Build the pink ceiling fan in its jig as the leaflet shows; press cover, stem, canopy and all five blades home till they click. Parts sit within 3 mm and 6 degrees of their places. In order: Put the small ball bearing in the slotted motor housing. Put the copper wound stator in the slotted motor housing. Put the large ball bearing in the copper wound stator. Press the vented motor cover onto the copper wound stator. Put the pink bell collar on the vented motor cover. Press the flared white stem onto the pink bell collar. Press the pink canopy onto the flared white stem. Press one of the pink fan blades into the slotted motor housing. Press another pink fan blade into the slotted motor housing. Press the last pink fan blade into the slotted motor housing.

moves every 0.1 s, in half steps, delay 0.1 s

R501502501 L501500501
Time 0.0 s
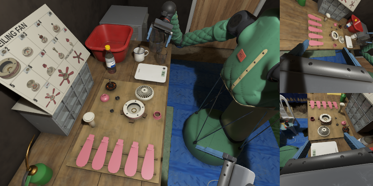C550 R519634454466559426407469518110e584698561 L531613275442560555541463583110e647672229

R501498501 L501498501
R503492503e499490499 L503490503e499488499
R503482503e501480499 L503482503e500478500
R503472503e501472499 L503472503e500470500
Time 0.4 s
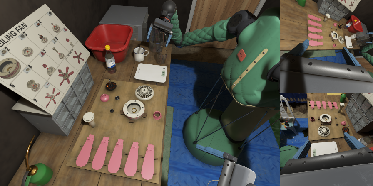C550 R519632454467559426406470518110e584697561 L531612275442560556541462583110e647672229

R501466501e499464499 L503464503e499462499
R501458501e494458500 L501456501e497454497
R501450501e490452499 L501450501e497448494
R501450501e492452500 L503450503e497448497
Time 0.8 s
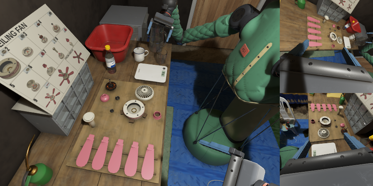C550 R519623454467559426406470518110e583689561 L531603275442560556541462583110e647664229

R501454501e496454499 L503452503e497452497
R503458503e500456500 L503456503e499454499
R503460503e500458500 L501460501e499456499
R501458501e499458499 L501458501e499456499
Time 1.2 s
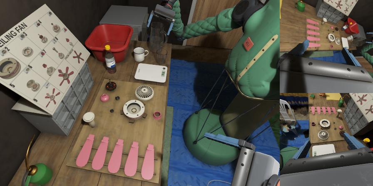C550 R519613454467559426406470518110e583679561 L531593275442560556541462583110e646653228

R501458501e497458497 L503456503e499454499
R500456503e499456499 L503454503e499452499
R503460503e501458499 L503458503e500456500
R503460503e500458500 L503460503e500456500
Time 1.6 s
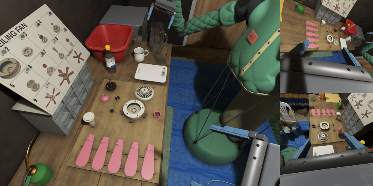C550 R519604454467559426407470518110e582669561 L531583275442560555541462583110e646644228

R503458503e497456500 L501456501e499454499
R501458501e499458499 L501458501e499454499
R501458501e497458497 L503458503e499454499
R501456501e496454499 L503454503e499452499
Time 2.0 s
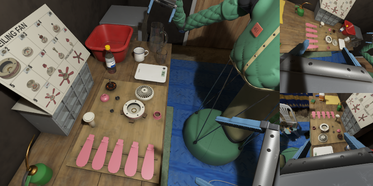C550 R519595454467559426406470518110e583660561 L531574275442560556541462583110e647635228

R503458503e497456500 L503456503e499454499
R503462503e499460499 L503460503e499458499
R503462503e499462499 L503462503e497460500
R501460501e499460499 L501460501e499456499
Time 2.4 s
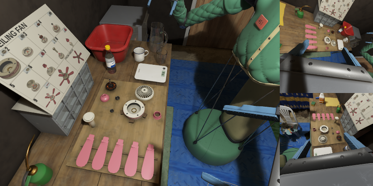C550 R519585454467559426406470518110e583651561 L531565275442560556541462583110e647625228

R501462501e501460499 L503460503e500458500
R503458503e499456499 L504456501e499454499
R503458503e497456500 L503456503e499454499
R503462503e500460500 L503462503e499458499
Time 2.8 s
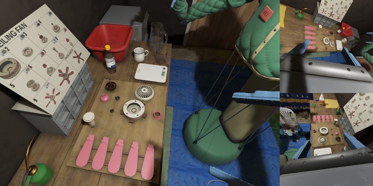C550 R519576454467559426407470518110e583642561 L531556275442560556541462583110e647617228

R503472503e507468498 L503472503e500468503
R503482503e507478498 L501482501e500478503
Re503490497 L501492501
R501500501
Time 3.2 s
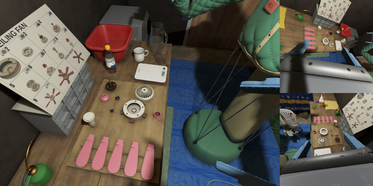C550 R519571454466559426407469518110e584635561 L531550275442560556541462583110e647610229

hold
hold
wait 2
R503500500499498501500
R504500490497494500500e494498497
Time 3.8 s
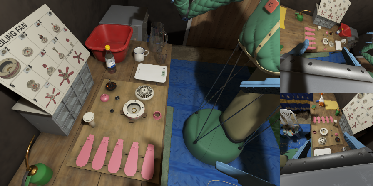C550 R519571454467559426407470518110e584635561 L531550275442560556541462583110e647610229

R507500479496490499500e489496497
R509500470494486500500e487496496
R511500460492482500500e484496493
R513498452489478500500e480494492
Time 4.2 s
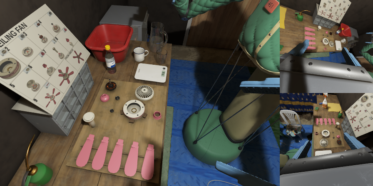C550 R520571449472557422405470512110e583634560 L531551275442560556541462583110e647610229

R519498443486476500500e479494491
R521496437482472499500e479494488
R523494430480470498500e474492486
R525494425479470496500e470490485
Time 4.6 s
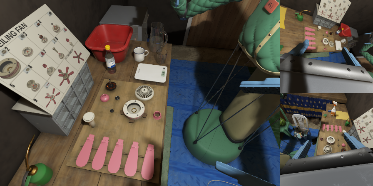C550 R523570436487548413404471498110e578633559 L531550275442560555541462583110e647610229

R528492422474470495500e469490484
R525492425472470492500e470490485
R525490422469472489500e467486482
R521490420467476488500e466484481
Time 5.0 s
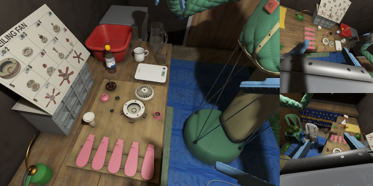C550 R528568419509533406406473481110e572630556 L531551275442560556541462583110e647610229

R517492422469480486500e464484479
R508496422469484484500e461482480
R499504424469490481500e463480481
R489512425473496476500e464480482
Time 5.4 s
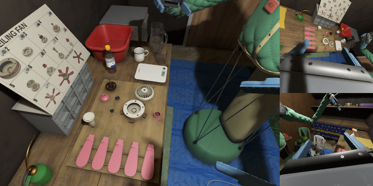C550 R531567401526509404407477472110e564626552 L531550275442560555541462583110e647610229

R480524428477504475500e464478479
R469538428481510473500e464474482
R458552429487516473500e463472481
R448566430494522472500e460468478
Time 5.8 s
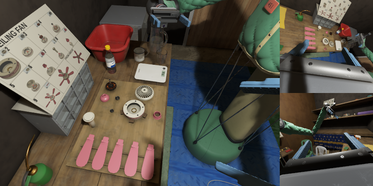C550 R526572385525487404403490477110e557621548 L531551275442560556541462583110e647610229

R441578435501528470500e459464480 L503500503
R434584436509532470500e453456474
R432582440515534470500e449450470
R435574449518534473500e447446468
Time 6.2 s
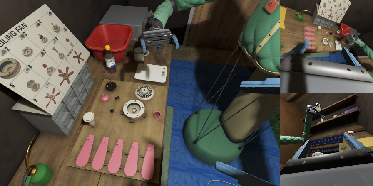C550 R513587370503483401401511495110e548614543 L531550275442560555541462583110e647609229

R438574457524534476500
R443578467528532480500
R447584480529532481500e454440467
R452588492534530482500e458442468
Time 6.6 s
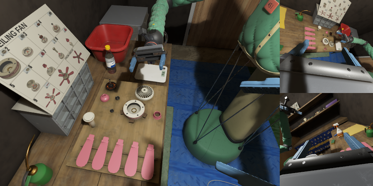C550 R500604360477500403406528522110e538603537 L531550275442560555541462583110e647609229

R456590505536528485500e460438470
R461590515538526487500e463438470
R464588523539524488500e465440470
R468582533538522489500
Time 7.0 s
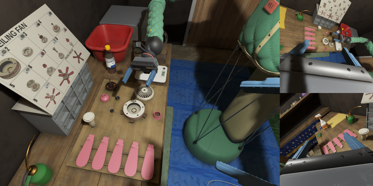C550 R489623360459528413417529548110e530592531 L531550275442560555541462583110e647609229

R472578540538522492500
R477568544537520494500
R481560546534518494500
R483554547531514494500
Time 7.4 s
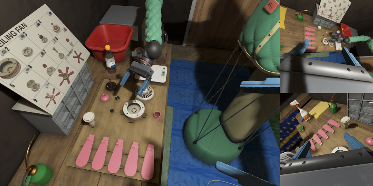C550 R483640367449552431428518567110e525581526 L531550275442560555541462583110e647609229

R487546546528512494500
R490536543524512495500
R492528537520510497500
R495522528517506497500
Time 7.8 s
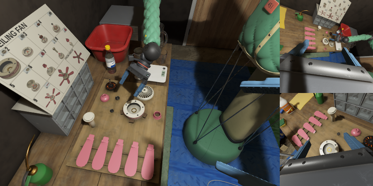C550 R479650377446567449436506576110e522573523 L531550275442560556541462583110e647609229

R496514521513504498500
R497508514
R502504507501502499500
hold
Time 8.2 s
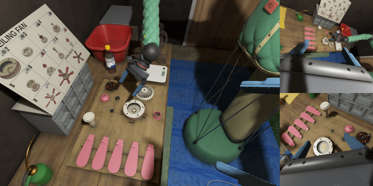C550 R478653381445572457439500579110e521570522 L531550275442560556541462583110e647609229

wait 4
R503500503
hold
R503500503
hold
hold
hold
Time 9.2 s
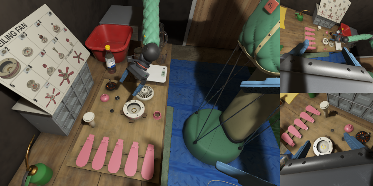C550 R478653382445572457439500579110e521570522 L531550275442560556541462583110e647609229

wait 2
R493512499506500494460
R483524495510500487460
R469540489518500478460
R456552488523502470460
R452558484526504464462
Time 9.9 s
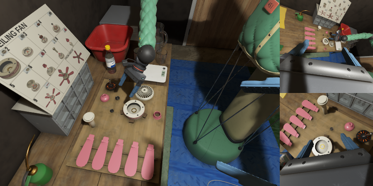C550 R474659380452580463439500579080e518566515 L531550275442560555541462583110e647609229

R449560484528504463500e474492392
R449560484529502461500e481518390
R452556487528502463500
R453554485526502464500
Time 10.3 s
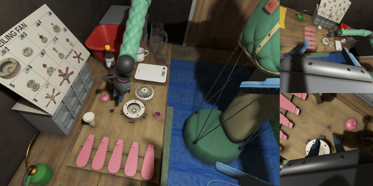C550 R462672376476595482441500581042e513564494 L530550275442560556541462583110e647609229

R459552485525502468500
R474544489518502478500
R489536497510502490500
R497522503
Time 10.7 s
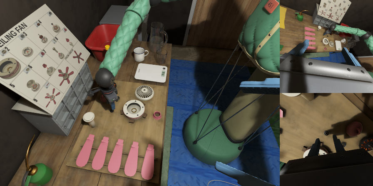C550 R454683373499600499442500581042e512574473 L530551275442560556541462583110e647609229

hold
R503500503499500501500
hold
hold
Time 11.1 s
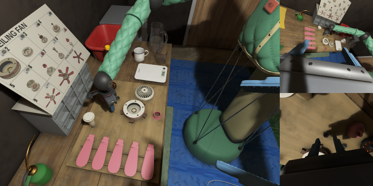C550 R453685373500600500442500582042e513576471 L531550275442560555541462583110e647609229

hold
hold
R501518501
R503536500e505526477
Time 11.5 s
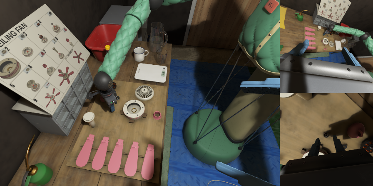C550 R453685373500600500442500582042e513577471 L531550275442560556541462583110e647609229

R503544500e505528472
R499534501
R501520501
hold
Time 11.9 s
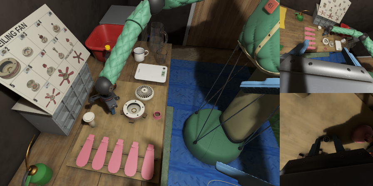C550 R453694373500600500442500582042e513581468 L531550275442560556541462583110e647609229

hold
R503500503500500500460
R503502503500500500460
R501502501500500500460
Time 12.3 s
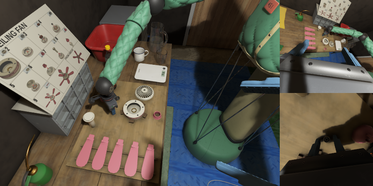C550 R453694373500600500442500582034e514581468 L531550275442560556541462583110e647609229

R500500503500500500476
hold
hold
hold
R501480501
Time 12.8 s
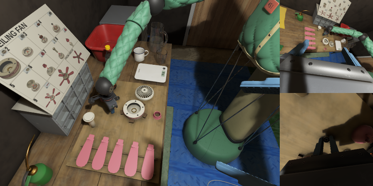C550 R453694373500600500442500582020e514582468 L531550275442560556541462583110e647609229

R507460501
R523444502500498500500
R544440503e492456526
R569458503500496500500e493460527
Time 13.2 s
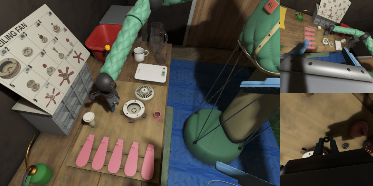C550 R456685373500600500442500581020e513577471 L531550275442560556541462583110e647609229

R589484503500492500500e498476528
R598498502499492499500e499488524
R596498501500494497500e500490520
R584510503501494499500e500500506
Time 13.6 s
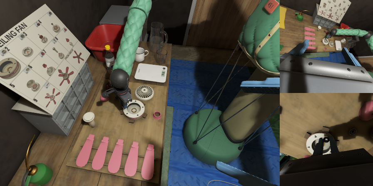C550 R475681373499600500438500578020e512569479 L531550275442560556541462583110e647609229

R567524503e501508501
R538532501
R516534501
R504522501
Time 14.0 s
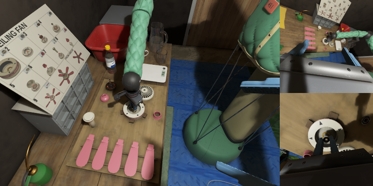C550 R486686373500600500436500577020e512570480 L531550275442560556541462583110e647609229

R500508503
hold
hold
hold
R499506501490498510500
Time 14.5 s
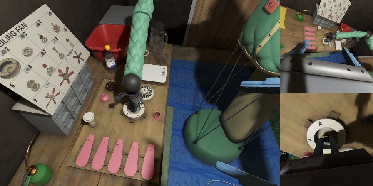C550 R486688373500600500436500577020e512572480 L531550275442560556541462583110e647609229

R497510500483498520500
R500512503482500522500
R501512501485500516500
R501510501492500509500 L503500503
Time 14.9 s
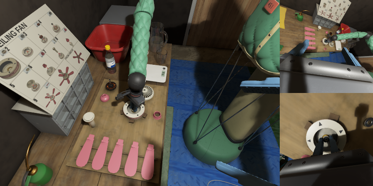C550 R486690373488599490436500577020e512572485 L531550275442560556541462583110e647609229

R503510503e500504494
R504506504501500499500
R504504504504500496500
R503506503511500486500
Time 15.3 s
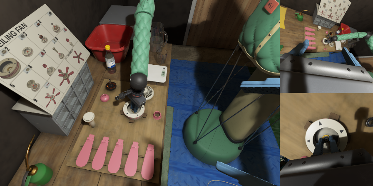C550 R486691373486598489436500577020e513573486 L531550275442560556541462583110e647609229

R501504501518500478500
R501502501515500481500
R500502500510500490500
R501502501504500496500
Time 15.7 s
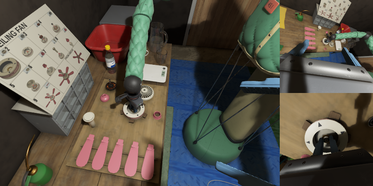C550 R486692373499600499436500577021e512574480 L531550275442560556541462583110e647609229

hold
hold
hold
R501502501500500500514
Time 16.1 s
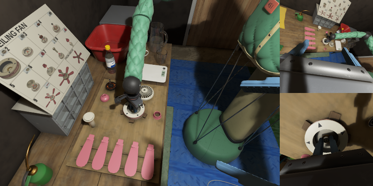C550 R486692373500600500436500577021e512574479 L531550275442560556541462583110e647609229

hold
hold
hold
hold
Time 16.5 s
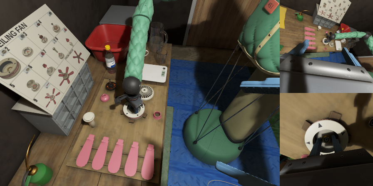C550 R486692373500600500436500577035e512574479 L531550275442560556541462583110e647609229

hold
R501478501
R500452503e496470504
R497426506499500501500e495452514
R493412510497502506507e495444520
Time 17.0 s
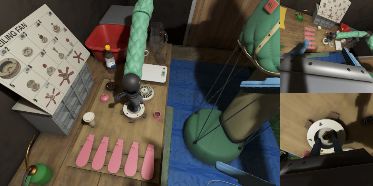C550 R486685373500600500436500577035e512571480 L531550275442560556541462583110e647609229

R477422530492506514500e499446547
R456436552485510524500
R442462569481512531500
R438482576477512536500
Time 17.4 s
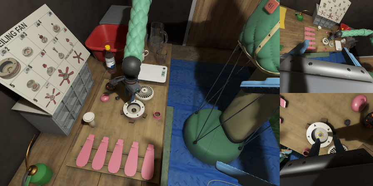C550 R479669381486599492440498580042e512558492 L531550275442560556541462583110e647609229

R432490582475512537500
R431490581475514540500
R434490578475514540500
R434490580475514540500
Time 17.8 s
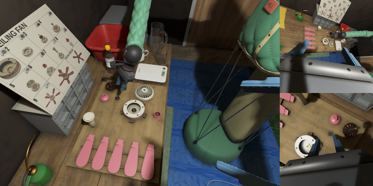C550 R464667397458588479449497586042e517559513 L531550275442560556541462583110e647609229

R434490580477514539500
R435492579477514539500
R449510565481510531500
R464530546486508523500
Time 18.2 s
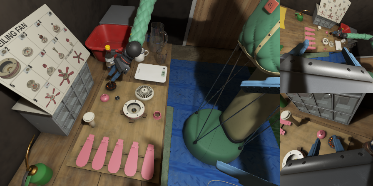C550 R450665414433569471459499591042e526570534 L531550275442560556541462583110e647610229

R483540523493504513500
R495542509
R500526503
R501508501
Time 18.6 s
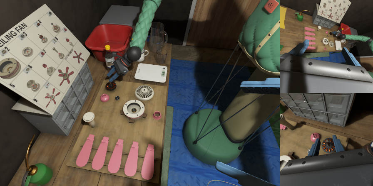C550 R446673418428562470461500592042e531582538 L531550275442560556541462583110e647610229

hold
hold
hold
R493522499
R487542496
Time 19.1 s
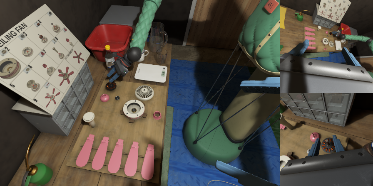C550 R446673418428562470461500592042e531583538 L531550275442560556541462583110e647610229

R491548495
R496538499499500501500
R500522503
hold
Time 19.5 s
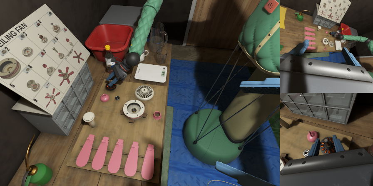C550 R444682417428562469461500592042e531589535 L530550275442560556541462583110e647610229

hold
R501502501500500500460
R501502501500500500460
R501500501500500500460
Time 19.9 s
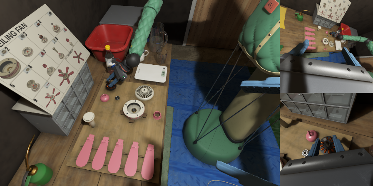C550 R444683417427562469461500592042e531589534 L531550275442560556541462583110e647610229

R503500503500500500468
hold
hold
hold
R501500501
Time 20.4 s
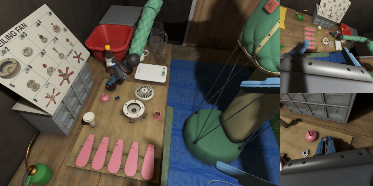C550 R444683417428562469461500592011e531589535 L531550275442560556541462583110e647610229

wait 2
R501474501
R506448497
R525438474500496500500
R549446450500490500500e486468489
